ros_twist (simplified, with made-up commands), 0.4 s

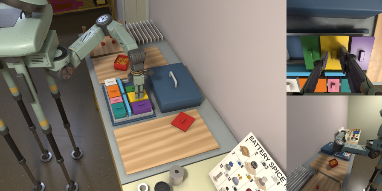R 625 -71 85, 0 0 -100, 24 -97 0, 32. Base. Camera 609 -1097 1082, 3 71 -70, 100 -5 -1

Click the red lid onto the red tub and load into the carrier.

twist: {linear: {x: 0.054, y: -0.036, z: 0.070}, angular: {x: 0.00, y: 0.00, z: 0.10}}
gripper: {position: 0.033}
cmd_vel: {linear: {x: 0.000, y: 0.000}, angular: {z: 0.000}}
